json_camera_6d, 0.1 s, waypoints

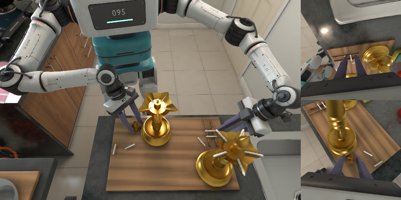R -64 110 707, 33 77 55, -66 60 -44, 46. L 290 132 662, -43 54 72, 1 80 -59, 27. Base. Camera 675, -1 -59 -81
{"right": {"position": [-0.064, 0.110, 0.707], "rotation": [0.670, 0.218, -0.710, -0.665, 0.602, -0.443], "gripper": 0.046}, "left": {"position": [0.290, 0.132, 0.662], "rotation": [0.902, 0.251, 0.350, 0.006, 0.805, -0.593], "gripper": 0.027}, "base": [0.000, 0.000, 0.000]}

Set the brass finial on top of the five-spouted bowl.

{"right": {"position": [-0.063, 0.112, 0.707], "rotation": [0.668, 0.221, -0.710, -0.668, 0.598, -0.443], "gripper": 0.046}, "left": {"position": [0.290, 0.132, 0.662], "rotation": [0.908, 0.247, 0.338, 0.003, 0.804, -0.595], "gripper": 0.027}, "base": [0.000, 0.000, 0.000]}
